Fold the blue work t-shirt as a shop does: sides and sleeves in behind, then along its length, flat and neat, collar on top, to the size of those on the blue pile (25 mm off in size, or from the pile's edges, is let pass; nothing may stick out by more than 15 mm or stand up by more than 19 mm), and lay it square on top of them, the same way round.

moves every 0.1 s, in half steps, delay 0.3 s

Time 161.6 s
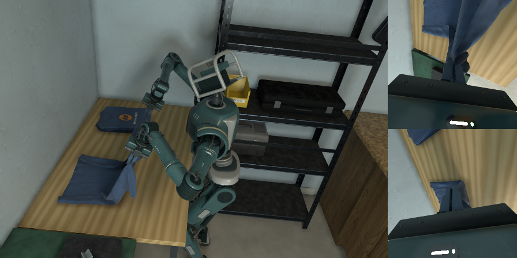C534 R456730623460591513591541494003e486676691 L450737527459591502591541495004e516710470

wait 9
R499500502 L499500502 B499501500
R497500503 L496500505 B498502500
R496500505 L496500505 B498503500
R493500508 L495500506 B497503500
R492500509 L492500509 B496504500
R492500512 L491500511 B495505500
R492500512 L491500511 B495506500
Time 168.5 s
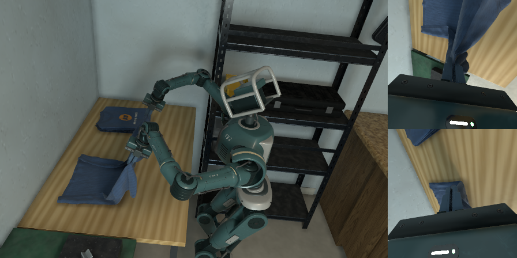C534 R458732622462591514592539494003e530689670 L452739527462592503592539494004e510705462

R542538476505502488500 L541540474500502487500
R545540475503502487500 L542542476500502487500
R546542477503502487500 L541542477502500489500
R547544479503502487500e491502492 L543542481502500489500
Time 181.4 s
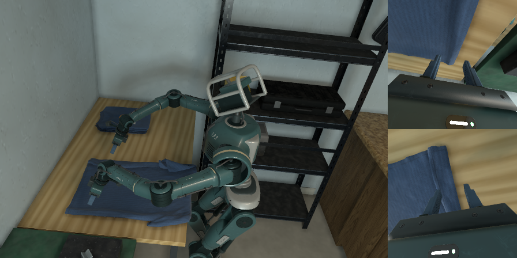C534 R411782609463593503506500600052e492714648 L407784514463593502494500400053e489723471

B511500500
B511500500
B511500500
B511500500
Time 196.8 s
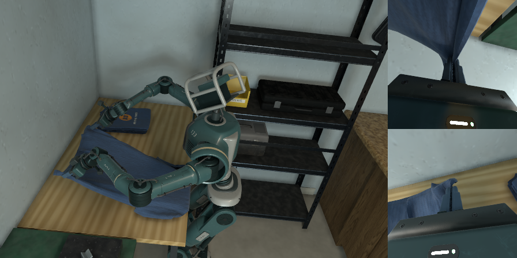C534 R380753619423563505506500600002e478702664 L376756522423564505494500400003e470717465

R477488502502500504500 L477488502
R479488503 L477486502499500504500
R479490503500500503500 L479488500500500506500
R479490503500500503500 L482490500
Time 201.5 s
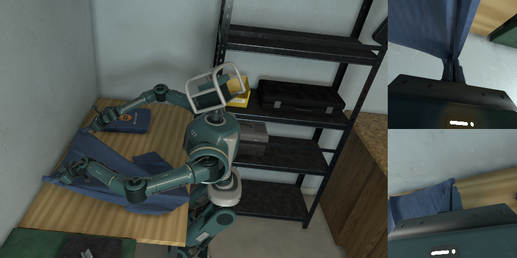C534 R366767626419558504506500600002e474714659 L361770523419559505494500400003e465726475

R489542507 L487542500499500502500
R489542507502500501500 L489544498
R491544508e492522482 L489542498
R489544507 L489544501
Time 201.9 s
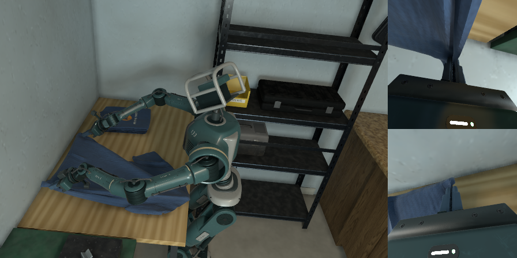C534 R364776628418558505506500600002e472720657 L359779523419558505494500400003e464730479

R490544505 L487542500
R490544505 L489544498
R490542505 L489542498
R489540504 L489542498
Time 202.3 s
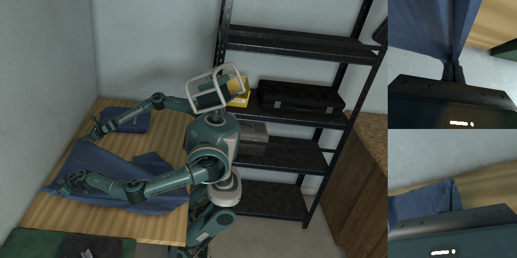C534 R362786629418557505506500600002e471725653 L357788523419558505494500400003e463735483

R490540505 L489540498
R492536503 L491536498
R493530505 L493530499
R495522503 L493522496
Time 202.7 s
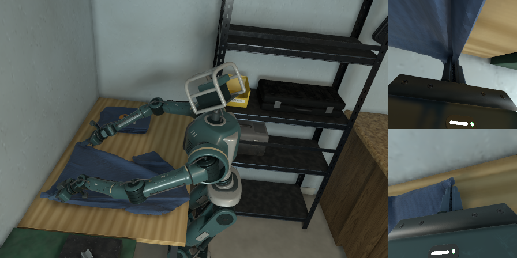C534 R360795629418557505506500600002e470731648 L355798523419558506493500400003e463740489

R496516505 L494516498
hold
L495502496
hold
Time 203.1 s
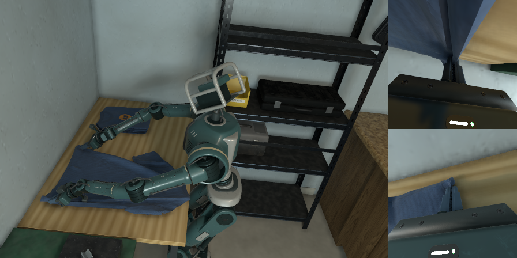C534 R360799629418557505506500600002e470735644 L354802523419558506493500400003e463742493

hold
hold
hold
hold
hold
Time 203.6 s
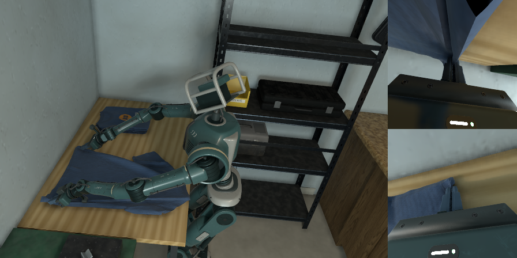C534 R360800629418557505506500600002e470735644 L354802523419558506493500400003e463743493

hold
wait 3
R503504503 L503502497
R511508502 L511504496
R516510503 L514504496
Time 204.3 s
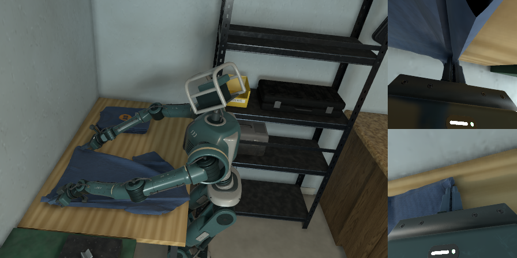C534 R360800629418557505506500600002e470735644 L354802523419558506493500400003e463743493

R516508503500500500510 L512504495
R509506508 L508504497
R504502511500500500515
R501500511 L500504500
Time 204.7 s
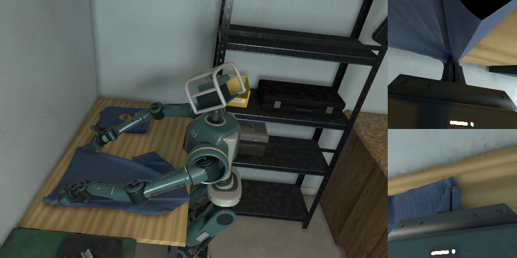C534 R362801629418557505506500600003e471736648 L357802523418557506493500400003e464743489

R501500511500500500515
R501502514
R501500514500500500512
R501500511
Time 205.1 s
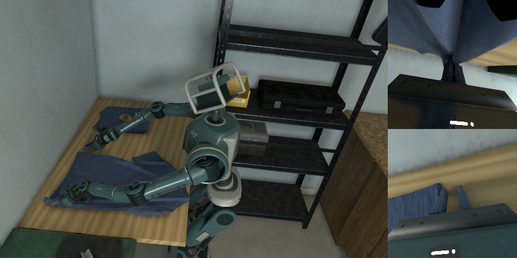C534 R363801632418557505506500600028e472736650 L357803523418557505494500400003e465743488

R501500508
hold
hold
hold
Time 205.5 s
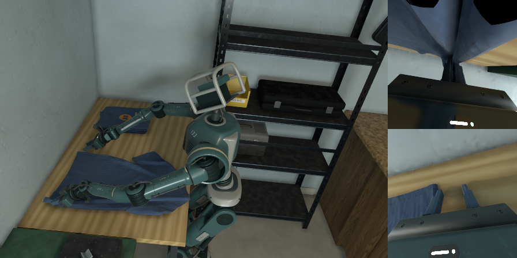C534 R363801635418557505506500600044e472735651 L357803523418557505494500400003e465743488

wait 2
R500488500
R502474501500498497500
R509456502500496497500
R518444500500494497504
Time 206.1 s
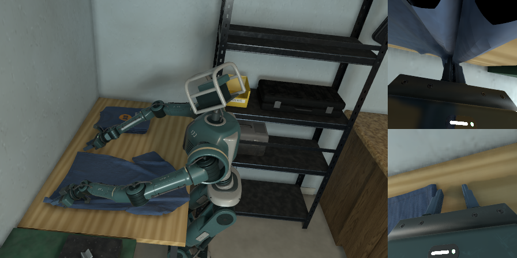C534 R364800635418557505506500600044e473735652 L357803523418557505494500400003e465743488

R534438487500488494500
R550440472500482494500
R566450457500476494500
R577464445500472494500
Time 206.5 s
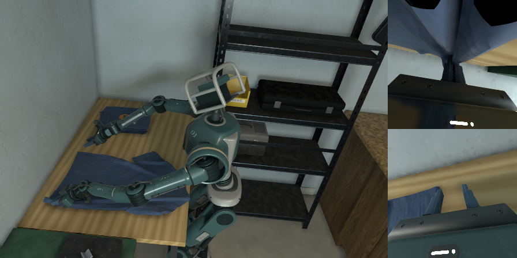C534 R368789634419559501501500600048e475725660 L357803523418557505494500400003e465743488

R583480434500470494500
R586492431501468493504
R587498430502466491500
R587500430501466493505
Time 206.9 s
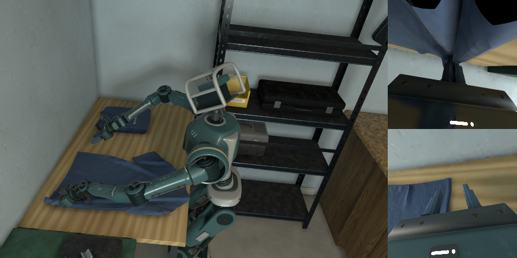C534 R381781625422561488485500599048e482716671 L357803523418557505494500400003e465743488

R587500430501466493500
R585500428502466491500
R582498426504466493500e501470498
R582500426502468494500e498476496
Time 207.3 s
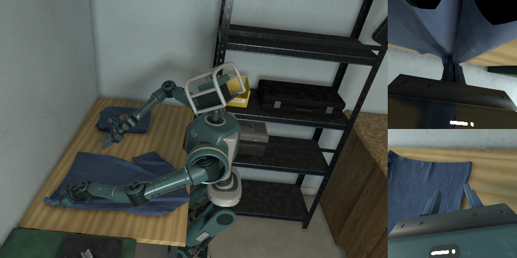C534 R402780609431566469459500591053e486712676 L357803523418557505494500400003e465743488

R582500426502468494500
R582500426501468496500
R581500424503468497500
R581500424501468498500
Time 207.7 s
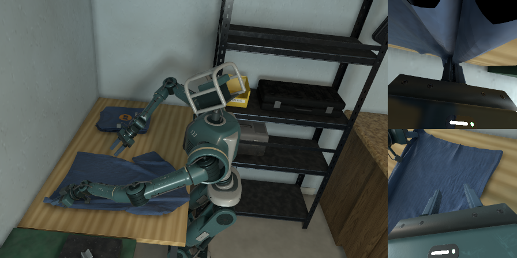C534 R418780596441569457441500581053e486707675 L357803523418557505494500400003e465743488

R579500423501468498500
R576502423500470497500
R575504422498470499500
R575506422498470499500
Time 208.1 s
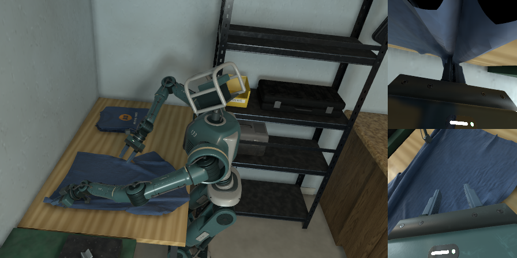C534 R435780581453570446424499565053e483706671 L357803523418557505494500400003e465743488

R576508420500472500500
R575510419500472500500
R573512421500472500500
R572514419498472499500
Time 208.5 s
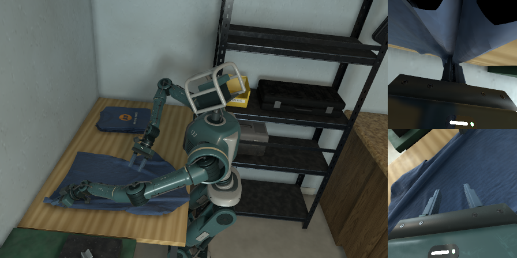C534 R452781564467571438412500547053e477708663 L358803523418557505494500400003e465743488

R572516419498472499500e466528432
R568516421500474500500e469528429
R565516421500476500500
R561516426500478500500
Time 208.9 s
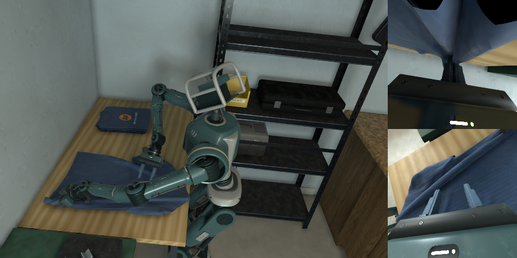C534 R468783547480571432404500529053e469712650 L358803523418557505494500400003e465743488

R553516435500480500500
R544514446500482500500
R532510459498488499500
R522508471498492499500
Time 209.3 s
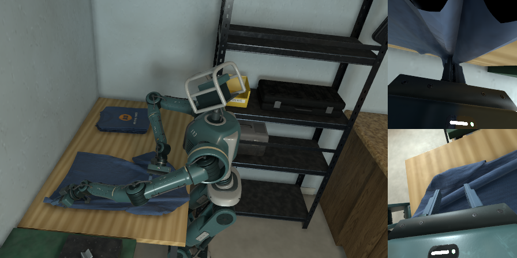C534 R482787532492571430401500512053e465717633 L358803523418557505494500400003e465743489

R510504485
R504502495500498500500
R500500500
hold
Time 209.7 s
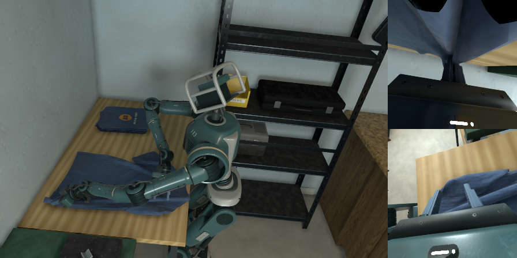C534 R488789524498571429400500503053e464719626 L358803523418557505494500400003e465743489

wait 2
R500502497
R501502493
R505506488500502500500
R506508484500504500500
